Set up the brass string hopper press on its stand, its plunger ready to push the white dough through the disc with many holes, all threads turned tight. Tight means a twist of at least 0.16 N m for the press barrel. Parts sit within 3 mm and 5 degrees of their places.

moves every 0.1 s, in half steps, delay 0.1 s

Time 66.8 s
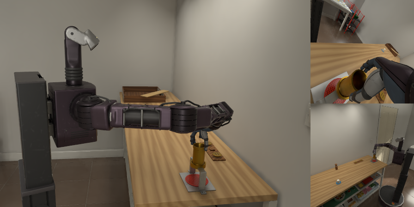C514 R549607512500600500443500582063t513502605i520577605m505577605r492533556l483533550e520556446

Rt499504500i500495500m500495500
hold
R498498500500502498500t500504500i500495500m500495500
R498498500500506498500t500504500i500495500m500495500
R498498500500516500500t500504500i500499500m500498500e497492486
R498498500500532500500t500499500m500499500
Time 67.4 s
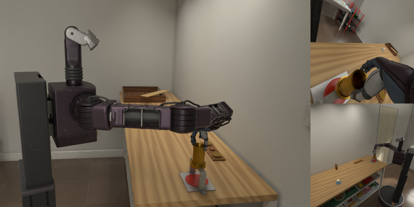C514 R549607512500600500444500583054t513506605i520572605m505572605r492533556l483533550e520556446

R498500499498560500500t501506500i499496500m500496499r500500499l500500499
R498500499498586499500t502514499i499492500m500493499r500500497l500500498e479474437
R498498499500598498500t502519498i499490499m500491498
R498498499501600498500t501516498m500490498l500500498
R498498500502594500500t501517498i499488499m500488498r500500498l500500498e482450476
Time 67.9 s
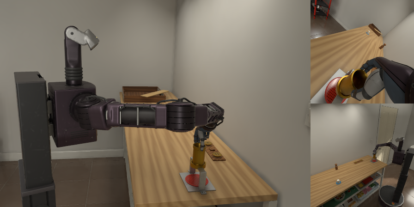C514 R549607512500600498495502600051t513508605i520571605m505572605r492533553l482533549e517551435

R498498500502586500500r500500498e487456489
R496498501500586500500r500500498l501500498e494486493
R496498501500592500500r500500498e504520499
R498498499500600498500
R498498499500606498500r500500498l500500498
